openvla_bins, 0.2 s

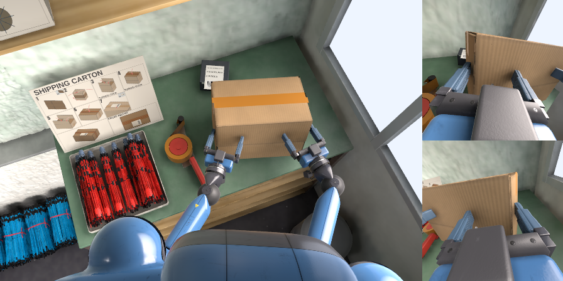R 308 -29 1321, -42 -81 42, 91 -38 19, 94. L 57 -13 1318, 29 -85 44, 96 25 -14, 94. Base. Camera 1416, 0 -37 -93

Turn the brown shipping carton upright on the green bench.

128 125 125 123 129 129 255 128 124 125 122 129 129 255 128 128 128
